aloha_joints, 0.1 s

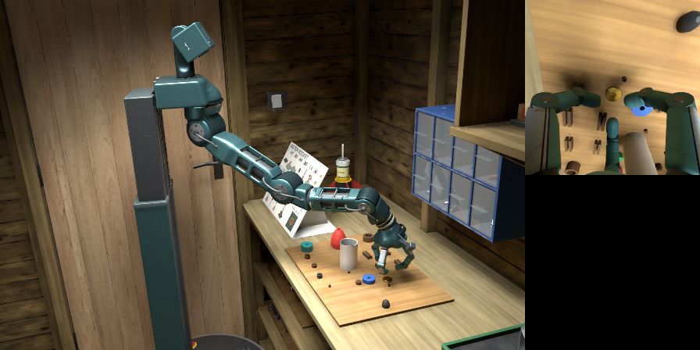R joints 34 54 42 18 -60 151, 612 -325 846, -1 0 -100, -99 16 1, 37, tips 0 -27 136, 23 13 136, -23 14 136. Torso joints 625. Base. Camera 139 -1608 1627, 7 94 -32, 99 -9 -5
[0.595, 0.936, 0.738, 0.313, -1.050, 2.642, 0.25, 0.000, -0.027, 0.136, 0.023, 0.013, 0.136, -0.023, 0.014, 0.136, 0.625, 0.000, 0.000, 0.000]

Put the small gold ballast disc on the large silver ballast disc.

[0.593, 0.932, 0.676, 0.324, -0.988, 2.619, 0.25, 0.000, -0.027, 0.137, 0.023, 0.014, 0.136, -0.024, 0.014, 0.136, 0.625, 0.000, 0.000, -0.001]
